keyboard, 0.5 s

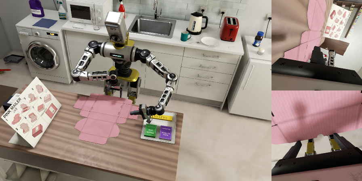R -143 1360 1511, 0 100 0, -98 0 22, 110. L 10 1276 1221, -93 35 15, -34 -94 6, 0. Base. Camera 1373, 2 65 76, 100 -3 0

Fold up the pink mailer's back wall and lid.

R> a1 f17 s4 L> a11 f17 s13
